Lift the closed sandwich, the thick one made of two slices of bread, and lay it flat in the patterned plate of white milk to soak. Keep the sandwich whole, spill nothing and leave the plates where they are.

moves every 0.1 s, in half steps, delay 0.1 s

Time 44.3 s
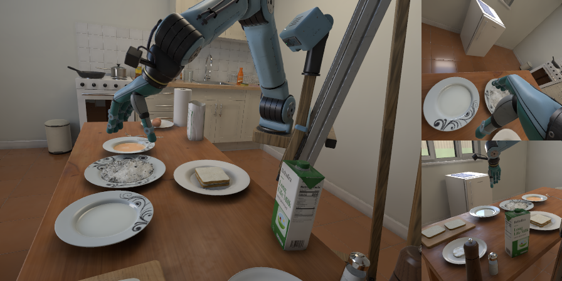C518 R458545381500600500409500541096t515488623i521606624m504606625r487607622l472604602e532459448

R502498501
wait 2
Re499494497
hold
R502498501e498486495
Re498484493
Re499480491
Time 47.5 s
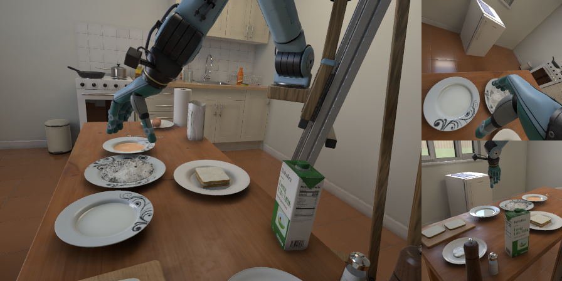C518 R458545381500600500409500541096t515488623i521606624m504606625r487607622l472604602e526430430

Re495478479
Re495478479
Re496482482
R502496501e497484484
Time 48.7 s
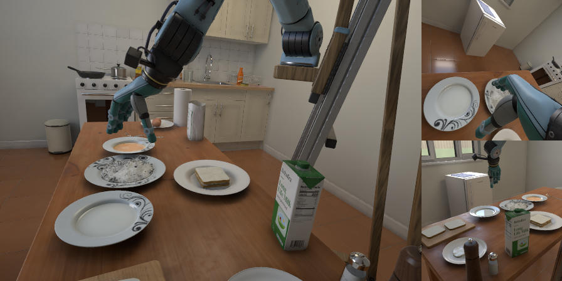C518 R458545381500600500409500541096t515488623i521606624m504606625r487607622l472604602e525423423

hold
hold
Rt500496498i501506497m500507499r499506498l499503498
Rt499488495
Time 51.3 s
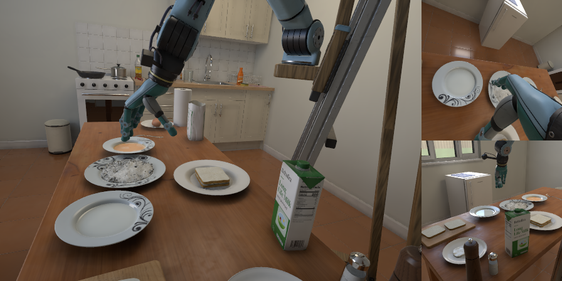C518 R466549390522597493406523523096t514476618i522608623m504613624r487613620l471606601e518417434

R552524560477470476500
R552524560477470481500
R552526560477470487500
R555530559479472492500
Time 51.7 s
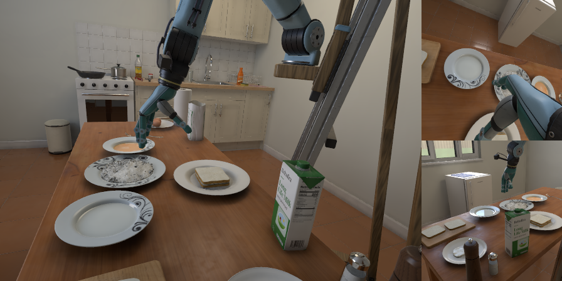C518 R475553399536592486407537503096t514476618i522608623m504613624r486613620l471606601e512414446

R555526554482476496500
R551520547485482499500
R542514543486484503500
R544516544486484508500
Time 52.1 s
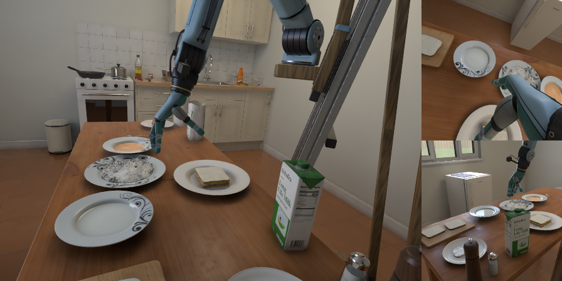C518 R483558408541590482409539487096t514476618i522608623m504613624r486613620l471606601e519413438

R550520550486482514500
R556524555490482520500
R559524558494482523500e550554416
R561526559497484526500e549562418
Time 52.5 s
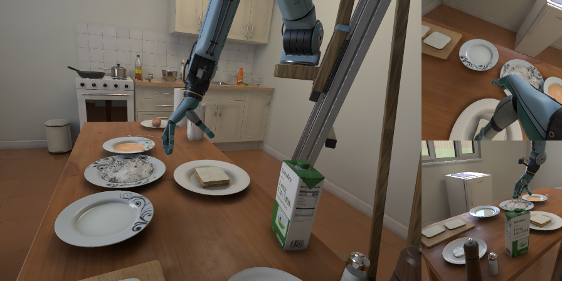C518 R491562416536591480408531475096t514476618i522608623m504613624r486613620l471606601e528418423

R563526560500484530500e549572420
R563526560503484531500e550580423
R563526560505484532500e552590423
R562524557508486531500
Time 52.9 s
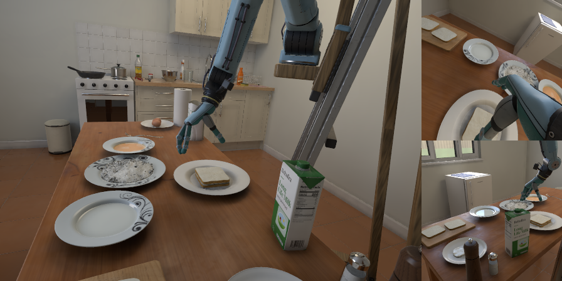C518 R501566425523596483407516466096t514476618i522608623m504613624r486613620l471606601e536428410

R557522553510488531500
R548518543510490525500
R537514533508492518500
R523508519505494510500
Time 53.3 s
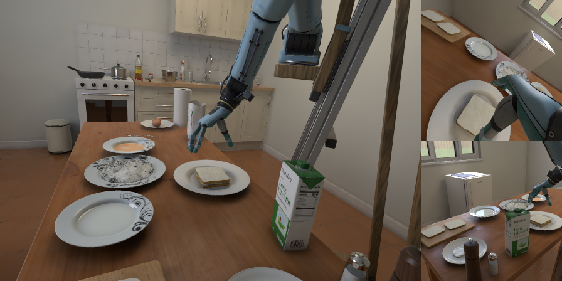C518 R509570434508599489408502460096t514476618i522608623m504613624r486613620l471606601e545443399

hold
hold
hold
hold
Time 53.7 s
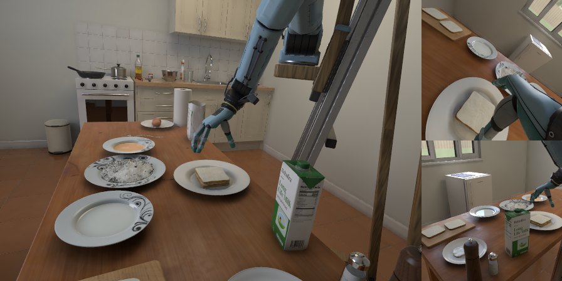C518 R510571436505599490409500458096t514476618i522608623m504613624r486613620l471606601e547447397

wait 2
R502512501e505520493
R502528501
R502554501
R502574501
R500590500e491602490
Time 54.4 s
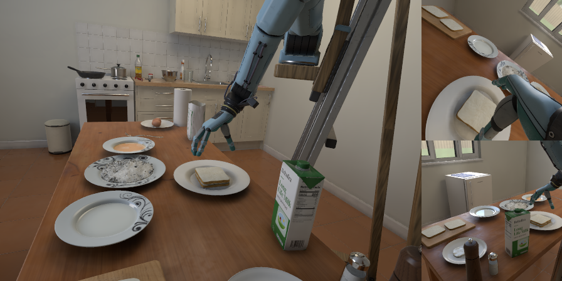C518 R511575436505599490409500458096t514476618i522608623m504613624r486613620l471606601e547452396

R502596501
R502584501501500503500
R502568501
R502550501
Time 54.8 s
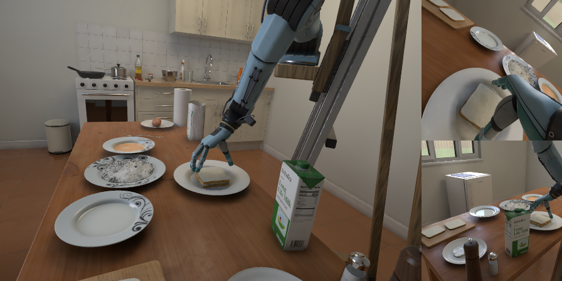C518 R510590435505599490409500458096t514476618i522608623m504613624r486613620l471606601e545468394

R502538501
hold
R501510503
hold
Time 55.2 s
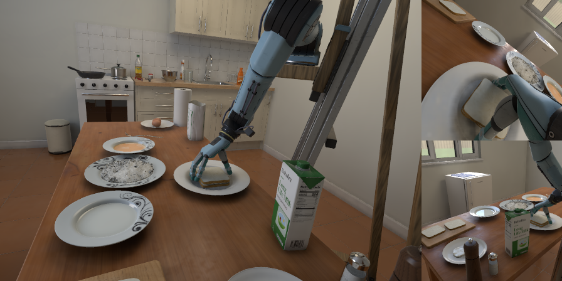C518 R510597435504599491409500458096t514476618i522608623m504613624r486613620l471606601e545475394

R502500501i500503499
Re505502498
hold
hold
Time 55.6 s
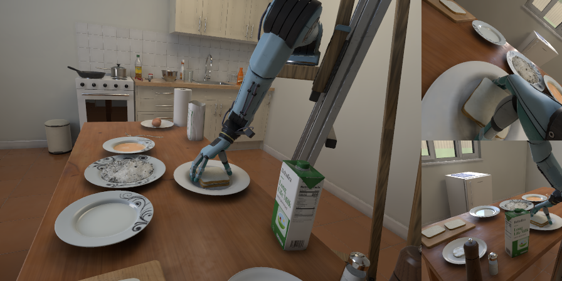C518 R511597436504599491409500458096t514476618i522610622m504613624r486613620l471606601e545475394

hold
Rt501515506i499491503m500490501r501491502l501496502
Rt501518506i499488503m500486501r501487502l501494504
Rt501519505i499486503m500485501r501486501l501492504
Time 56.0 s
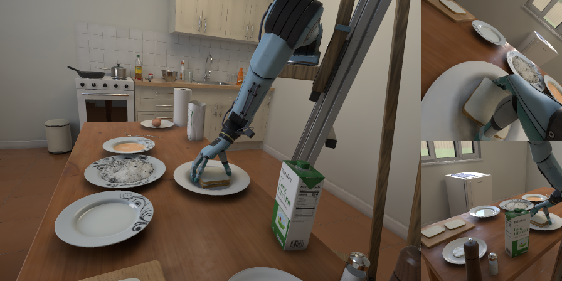C518 R511597436504600491409500458096t514483621i521607624m504608625r487608621l472603603e545476394

Rm500488500r500489500
Rt500508501i500493501m500495500r500495500l500499501
Rt500507501i500494500m500495500r500496500
Ri500497500m500499500r500496500l500497502
